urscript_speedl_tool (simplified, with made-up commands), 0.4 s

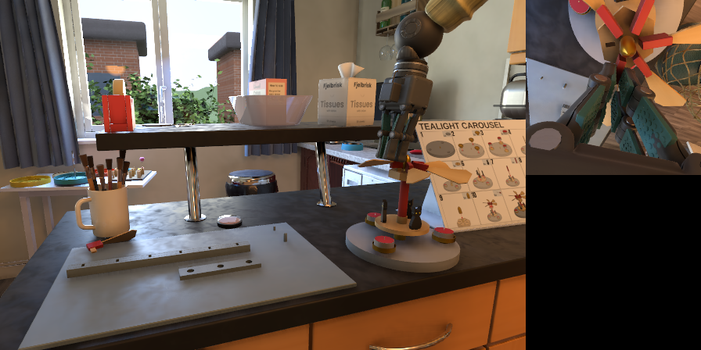R 263 95 670, -18 98 -8, 39 -1 -92, 7. Base. Camera 311, 0 21 98, 100 0 0

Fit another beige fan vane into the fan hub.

speedl(in_tool([0.003, 0.000, 0.017, 0.00, 0.00, 0.00]), a=5)
rq_move(216)
set_base([0.000, 0.000, 0.000])
